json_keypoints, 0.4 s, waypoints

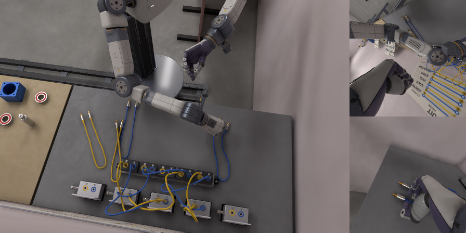R 683 -226 20, -4 30 -95, 97 25 3, 10, tips 17 29 106, 18 64 107, 7 43 74, -10 40 66, -21 39 60. L 539 -250 332, 54 -84 4, 72 48 50, 0, tips 14 -46 122, 22 -51 126, 4 -49 125, -13 -51 122, -28 -53 109. Base. Camera 838 -680 1184, -26 28 -92, 75 67 -1
{"right": {"points": [688.1, -261.2, 134.1, 668.5, -229.3, 19.1, 697.4, -221.8, 20.2], "thumb": [17.3, 28.6, 105.9], "index": [17.8, 63.6, 107.4], "middle": [6.6, 43.4, 73.9], "ring": [-9.5, 40.3, 65.9], "little": [-21.3, 39.4, 59.6]}, "left": {"points": [474.8, -148.6, 327.6, 546.3, -245.1, 336.8, 531.9, -254.6, 326.7], "thumb": [14.3, -46.4, 122.2], "index": [22.1, -50.9, 125.8], "middle": [3.7, -48.7, 124.5], "ring": [-12.5, -51.0, 121.9], "little": [-27.6, -53.1, 109.2]}, "base": [0.0, 0.0, 0.000]}

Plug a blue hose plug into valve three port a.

{"right": {"points": [687.1, -245.4, 109.4, 670.7, -215.7, -6.4, 695.8, -209.6, -5.5], "thumb": [17.8, 30.8, 106.4], "index": [17.9, 64.0, 107.4], "middle": [6.1, 43.4, 74.1], "ring": [-9.9, 40.2, 65.7], "little": [-21.5, 39.5, 59.5]}, "left": {"points": [474.9, -148.5, 327.6, 546.5, -244.8, 337.0, 531.7, -254.6, 326.6], "thumb": [18.7, -67.9, 111.5], "index": [19.3, -34.7, 118.6], "middle": [4.9, -43.6, 121.8], "ring": [-12.5, -51.9, 121.9], "little": [-27.5, -53.1, 109.2]}}
